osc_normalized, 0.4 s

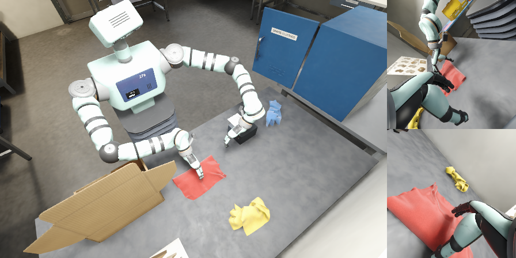R 501 47 41, 0 -1 -100, 100 1 0, 81, tips 12 -11 103, 18 89 104, 3 90 105. L 504 269 103, 0 -1 -100, 1 100 -1, 55, tips 13 -5 105, 18 -73 106, 3 -73 105. Base. Camera 884 -138 925, -54 28 -79, 54 84 -7

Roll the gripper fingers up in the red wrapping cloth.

[0.005, -0.002, -0.097, 0.000, 0.000, 0.000, -1.00, 0.000, 0.000, 0.000, 0.000, 0.000, 0.000, 0.000, 0.000, 0.000, 0.000, 0.000, 0.000, 0.000, 0.000, 0.000, -0.38, 0.000, 0.000, 0.000, 0.000, 0.000, 0.000, 0.000, 0.000, 0.000, 0.000, 0.000, 0.000]
